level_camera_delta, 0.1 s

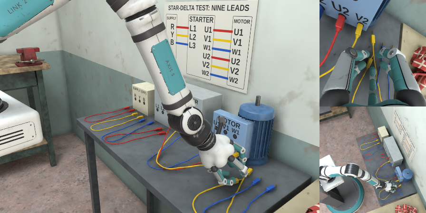R 222 450 666, 62 75 22, 11 20 -97, 38, tips 0 -27 147, 26 -9 147, 16 22 147, -16 22 147, -26 -8 147. Base. Camera 493, 0 35 94, 100 0 0

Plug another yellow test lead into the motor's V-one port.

R509508500498502506499t500500500i500500500m500500501r500500500l500500500 B500500500
